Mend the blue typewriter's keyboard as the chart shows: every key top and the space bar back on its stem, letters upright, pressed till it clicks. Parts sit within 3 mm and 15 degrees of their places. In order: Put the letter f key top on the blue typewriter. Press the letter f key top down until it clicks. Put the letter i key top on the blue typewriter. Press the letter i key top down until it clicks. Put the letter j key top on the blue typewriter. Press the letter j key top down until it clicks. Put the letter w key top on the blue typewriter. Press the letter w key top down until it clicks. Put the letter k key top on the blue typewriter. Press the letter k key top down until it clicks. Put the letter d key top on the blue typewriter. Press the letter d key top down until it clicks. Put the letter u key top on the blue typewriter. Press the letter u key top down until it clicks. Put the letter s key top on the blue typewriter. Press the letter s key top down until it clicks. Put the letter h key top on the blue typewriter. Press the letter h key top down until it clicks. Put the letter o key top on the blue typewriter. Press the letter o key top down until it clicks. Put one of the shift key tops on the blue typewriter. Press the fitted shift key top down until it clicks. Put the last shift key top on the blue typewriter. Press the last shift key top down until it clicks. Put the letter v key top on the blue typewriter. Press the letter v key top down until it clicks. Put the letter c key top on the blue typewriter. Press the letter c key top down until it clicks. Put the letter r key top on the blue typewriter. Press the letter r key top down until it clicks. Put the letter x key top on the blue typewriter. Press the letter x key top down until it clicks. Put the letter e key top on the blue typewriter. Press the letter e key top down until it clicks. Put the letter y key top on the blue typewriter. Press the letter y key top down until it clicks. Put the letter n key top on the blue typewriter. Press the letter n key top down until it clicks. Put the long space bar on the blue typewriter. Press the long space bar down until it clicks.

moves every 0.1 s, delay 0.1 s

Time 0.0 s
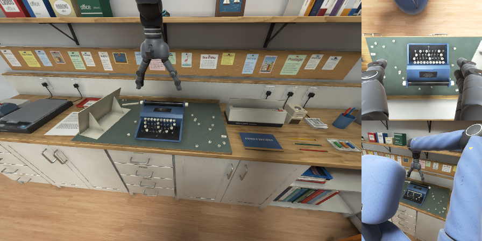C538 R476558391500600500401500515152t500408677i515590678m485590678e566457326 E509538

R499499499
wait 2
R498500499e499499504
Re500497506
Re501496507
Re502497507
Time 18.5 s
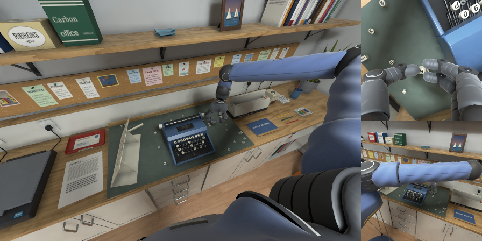C545 R559665412500600500402500519006t500484658i515511659m485514661e646543361 E480545

R458488460500477499500
R456493457500471500500
R456501456499469500500m500498499e476497519
R456506456499469500500t500501499e471498522
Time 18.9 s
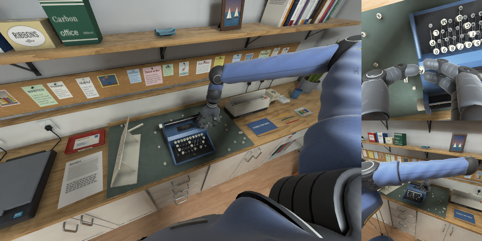C545 R540662394500600501402500479007t500483659i515512660m485514661e636538368 E480545

R455508457499471500500e467500524
R456509457499476501500e463502524
R459509460499483501500i500501500
R465511466500491501500
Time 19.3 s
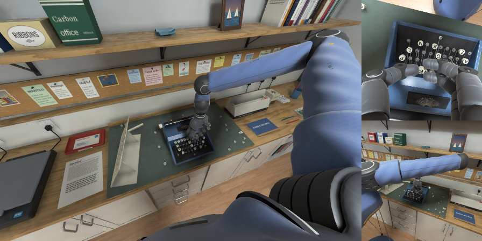C545 R522667376500600500415500447007t500483659i515512660m485514661e620539379 E480545

R473513472
R483513482
R491512490
R496507496i500499500
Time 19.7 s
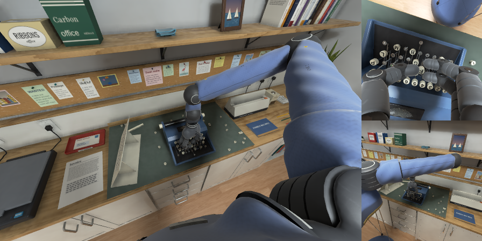C545 R514672368500600500417500445007t500483659i515512660m485514661e610543384 E480545

hold
hold
hold
R499503498
R499506498i500501500e499503500
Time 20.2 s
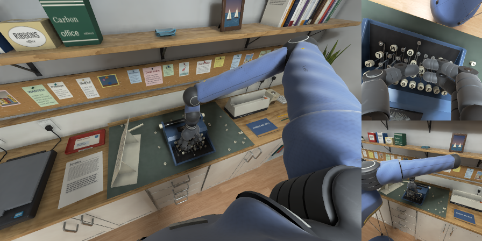C545 R514673368500600500417500445007t500483659i515512660m485514661e610544385 E480545

R500508498
R499506499
R500505499
R500504499
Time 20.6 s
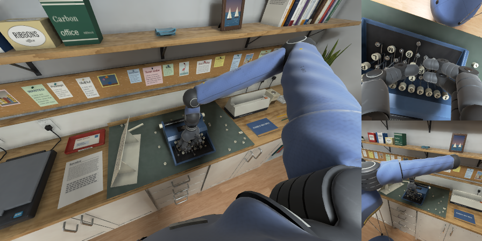C545 R514676368500600500417500445007t500483659i515512660m485514661e609545385 E480545

Rt500502499i500499500
hold
Rm500497499
R499499498
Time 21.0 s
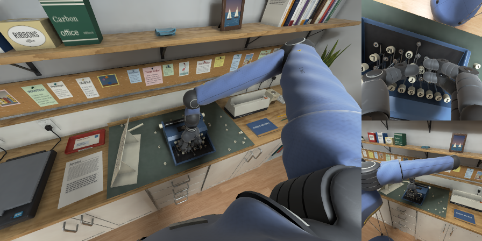C545 R514677368500600500417500445007t500484659i515512660m485514661e609545385 E480545

hold
hold
Rt500501500m500499499
Rt500500499m500500499
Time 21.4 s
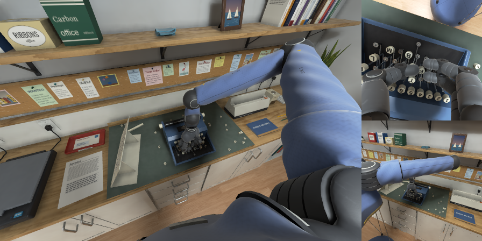C545 R514677368500600500417500445007t500484659i515512660m485514661e609545385 E480545

Rt500498500i500502500m500502500
Rt500497500i500503500m500503500
Rt500495500i500507500m500506500
Ri500507500
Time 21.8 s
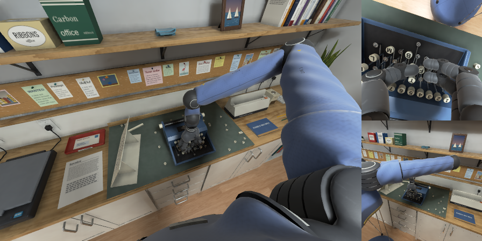C545 R514677368500600500417500445009t500482658i515513660m485515661e609545385 E480545

Rt500496500
Rt500499500
hold
hold
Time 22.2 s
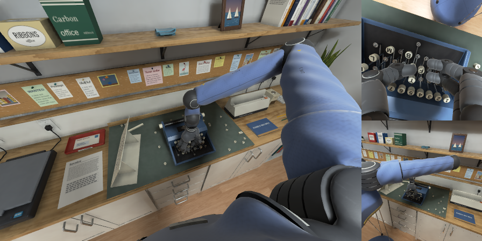C545 R514677368500600500417500445019t500478658i515520660m485520660e609545385 E480545

R503496500501500497500
R508492501504500493500
R511491501506500491500
R510495500505500492500
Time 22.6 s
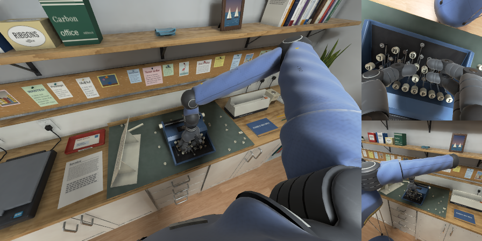C545 R517675369507600505417508445019t500478658i515520660m485520660e604543387 E480545

R507501500503500494500
R503507500502500497500
R501509499
R500507498
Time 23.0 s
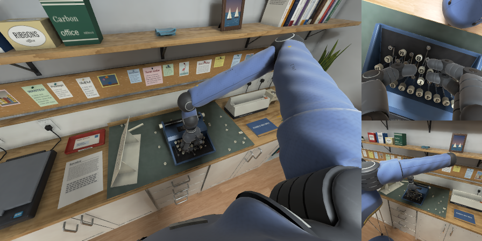C545 R519677369511599508417514445019t500478658i515520660m485519659e600543389 E480545

R500502499
R500495499e503496499
R500488497497500503500m500502503e518493492
R498482493493500509500m500501502
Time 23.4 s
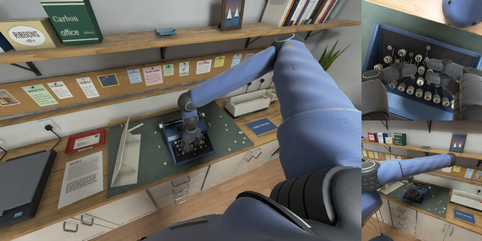C545 R519676369511599507417513445019t500478658i515520660m485520660e601542388 E480545

R496481489493500511500m500500501
R494487485m500499499
R493495487
R494498493
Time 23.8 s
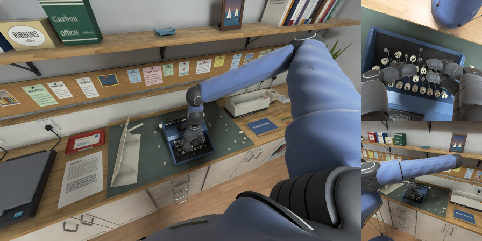C545 R517670365500600500417500445019t500478658i515520660m485520660e612541383 E480545

hold
hold
hold
hold
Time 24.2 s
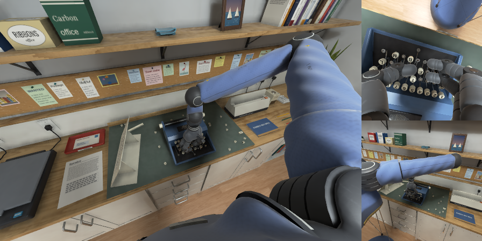C545 R517670364500600500417500445019t500478658i515520660m485520660e612541383 E480545

R489495494500494500500
R477493489500486500500
R460497482500475500500e455498518
R447504477500466500500e436500523
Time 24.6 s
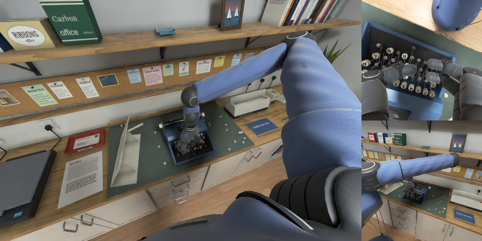C545 R508669360500600500429500430019t500478658i515520660m485520660e601540388 E480545

R440508474500461500500e426503523
R440509474500461500500e425508518
R449514476500466501500e437512512
R461518481500473501500
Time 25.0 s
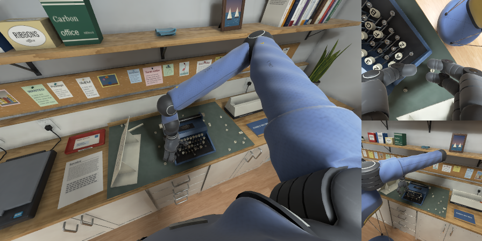C545 R485674350501600500476500403019t500478658i515520660m485520660e569542396 E480545

R475518488500483501500
R485515493500490501500
R493508496
hold
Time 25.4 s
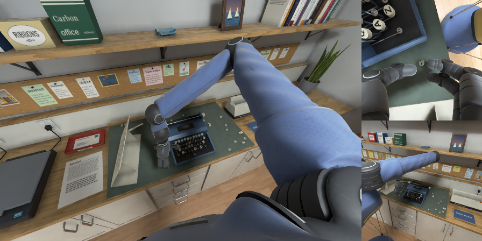C545 R477681346500600500494500400019t500478658i515520660m485520660e558548397 E480545

hold
R500499499
R499500499500502500500
R497504500500511500500
R494508501500521500500
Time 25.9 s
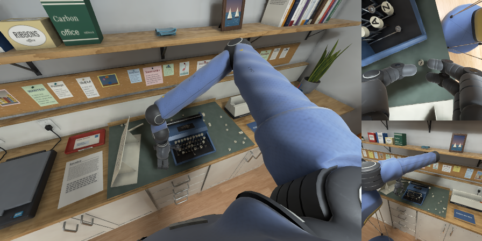C545 R477681346500600500493500400019t500478658i515520660m485520660e559548397 E480545

R493510501500526500500
R493511500500525500500e496512501
R495514499501516500500
R498515499
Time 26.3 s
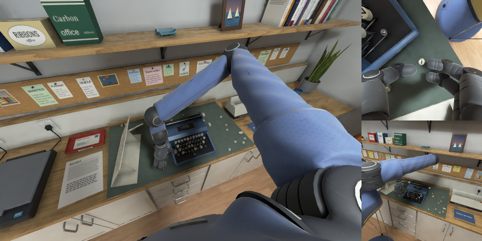C545 R474686347500600500458500409019t500478658i515520660m485520660e556554397 E480545

R500513499
R500508499500500500500
hold
hold
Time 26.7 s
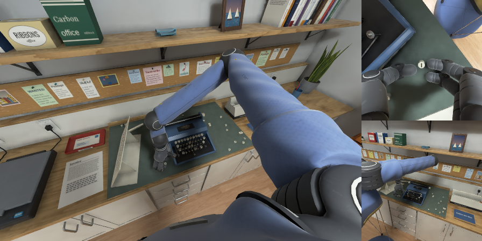C545 R474691347500600500456500410019t500478658i515520660m485520660e556557397 E480545

hold
R499500499t500505500i500495500m500496500
hold
R499500499m500496500
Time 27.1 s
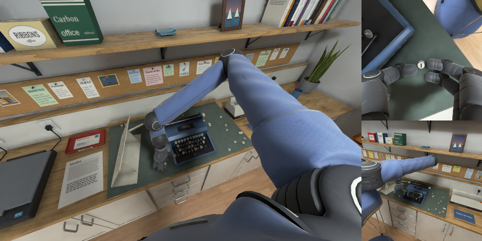C545 R474692347500600500456500410013t500482658i515517660m485517660e555558397 E480545

Rt500503500i500497500m500496500
Rt500500499i500499500m500499500
Rt500501500i500499500m500498500
Rt500500499
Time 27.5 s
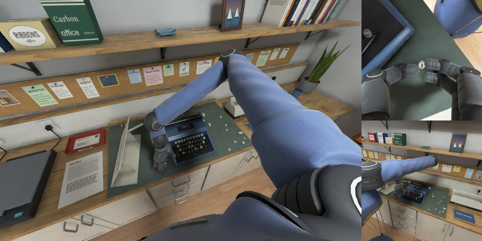C545 R474692347500600500456500410009t500484658i515515660m485514660e556558397 E480545

Rt500501499i500498499
Rt500502499m500499499
Ri500497499
R500496499
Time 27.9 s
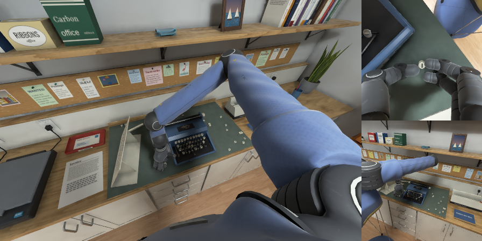C545 R474692347500600500456500410008t500484658i515515660m485513659e556558397 E480545

R500491499m500499500
R499485499
R499482499
R499481499t500501500
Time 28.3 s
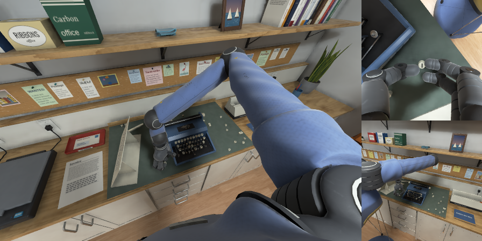C545 R474687347500600500456500410007t500484658i515515660m485512659e557554397 E480545

R500485499
R500490499
hold
hold
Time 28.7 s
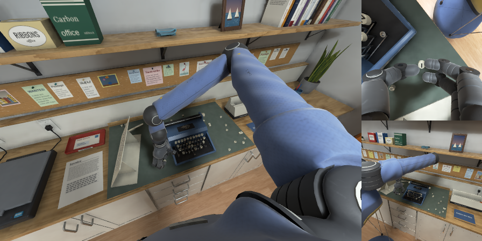C545 R474683347500600500456500410007t500483658i515514660m485512659e557552397 E480545

hold
R508490504500490500500e514488499
R518481510500479500500
R528472515500468500500
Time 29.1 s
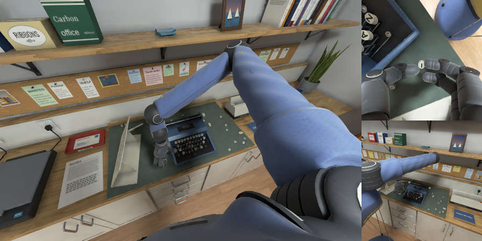C545 R477680349500600500464500407007t500483658i515514660m485512659e559550397 E480545

R534470517500461500500
R535475520500459500500t500503499e551476490
R534485519500460500500e548482489
R533492519500461499500i500497499m500499500
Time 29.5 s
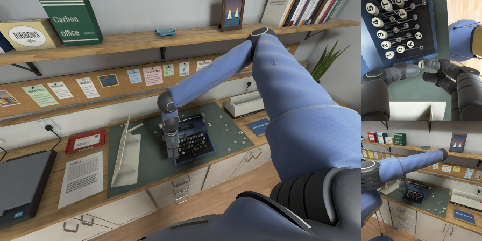C545 R492670358499600500525500403007t500484659i515514660m485512659e582537393 E480545

R533494519500461499500t500503498
R533495519500460500500i500496498
R534494519500460500500e545494484
R534494518501461500500i500496498e542493483
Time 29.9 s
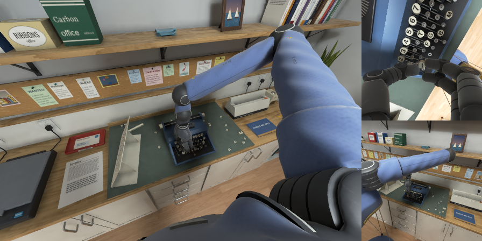C545 R506668366500600499573500432006t500484658i515515661m485512659e600535388 E480545

R533494519501460500500t500502499e541494482
R533496519500460500500e541497481
R532497518500462500500e538499481
R530499516501465499500e532501484
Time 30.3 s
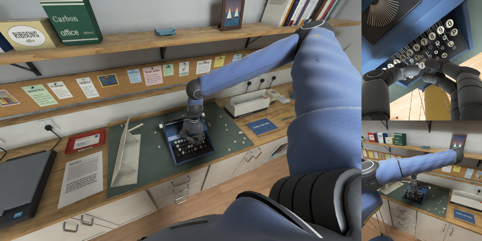C545 R518666374499600499597500476006t500484658i515515661m485511659e612532382 E480545

R527502515501468499500e527504486
R519507511500477500500e522513489
R511511506500486500500e517522493
R504508501e510518497
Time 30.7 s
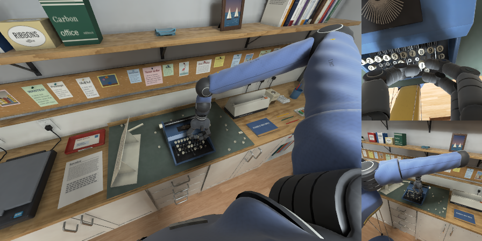C545 R529669380500600499599500517006t500484658i515515661m485511659e625536376 E480545

R500502499501498500500e505509498
hold
hold
Rt500501499
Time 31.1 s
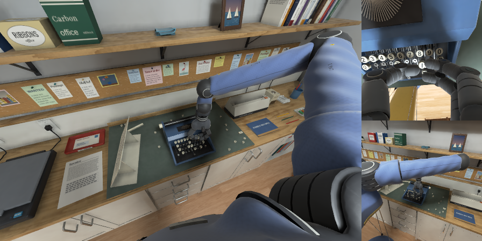C545 R529670380500600500598500519006t500484658i515515661m485511659e626538376 E480545

R500499499
R500501499
R501504500
R501507500
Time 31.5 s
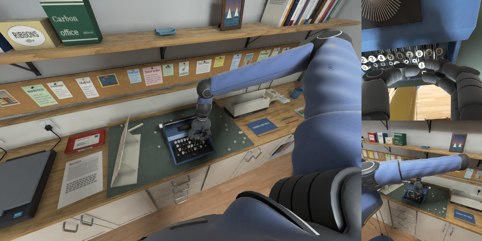C545 R529671380500600500598500519007t500484658i515514661m485511659e626539376 E480545

R500507500
R499506499
R499505499
R499503499
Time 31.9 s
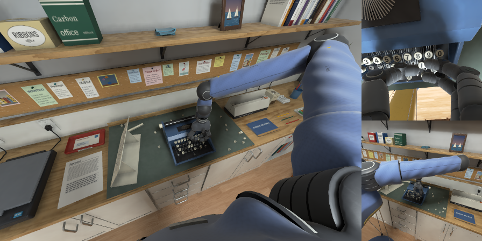C545 R529674380500600500598500519007t500483658i515514660m485511659e626540376 E480545

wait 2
Ri500498499
Rt500501500i500499500
Rt500499500i500501500m500501500
Rt500498500i500502500m500502500
Rt500496500i500504500m500504500
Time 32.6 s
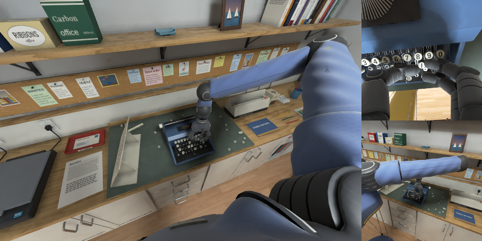C545 R529674380500600500598500519007t500483659i515514660m485512659e625541376 E480545

Rt500495500i500505500m500505500
Ri500506500m500506501
Rt500498500i500505500m500505501
Ri500504500
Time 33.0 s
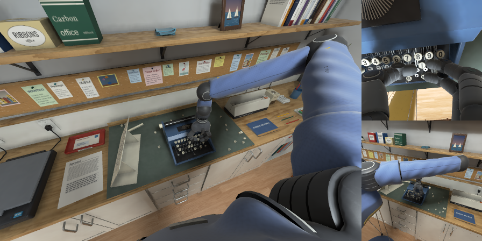C545 R529674380500600500598500519016t500479659i515519660m485516659e625541376 E480545

Ri500501500
R499498498i500499500
R495495495499500504500
R490491492498500509500
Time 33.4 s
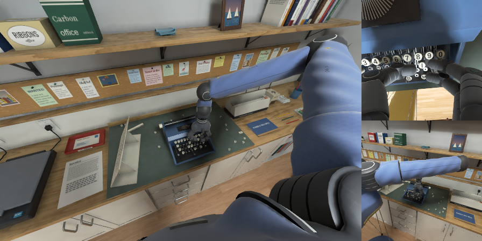C545 R528674380498600499598502519020t500478659i515521660m485519660e627541375 E480545

R491492492498500510500
R492496493499500508500
R495503495
R497509498500500502500
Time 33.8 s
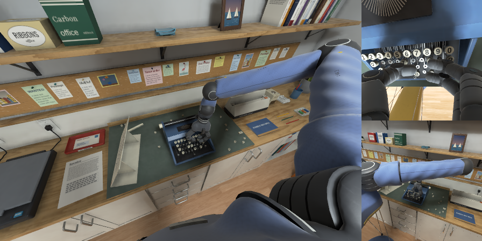C545 R525673377487599497597513519019t500478659i515520660m485519660e633544371 E480545

R498509499
R499505499
R499499499i500501503
R499492499499500499500i500502504e502496499
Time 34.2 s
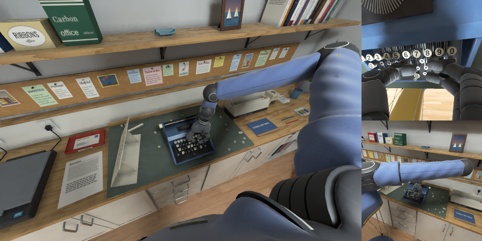C545 R525675378487599498597514519019t500478659i515519657m485519660e634545371 E480545

R500486503500500493500e484486510
R500482509502500487500e465477521
R502485517502500488500i500500499
R505490523
